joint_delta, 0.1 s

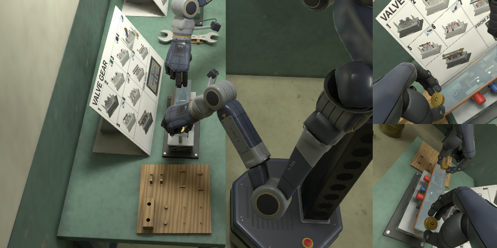R joints 44 80 -96 88 107 -56 -48, 477 -92 141, 0 0 -100, 12 99 0, 25, tips 15 25 124, 24 64 126, 6 65 125, -10 40 66, -21 39 59. L joints 39 42 -73 111 19 -90 43, 478 102 138, 0 -1 -100, -100 9 0, 23, tips 14 -27 124, 23 -65 125, 6 -65 124, -10 -40 65, -22 -39 59. Torso joints 666. Base. Camera 417 814 1217, 3 -56 -83, -100 -5 0

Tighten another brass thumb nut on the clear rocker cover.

R482483524464525443412475t502524493i499490497m500492497r500500497l500500498 L465499512495458457570480t506460481i498519493m499517492r500500497l501500497 B500500500
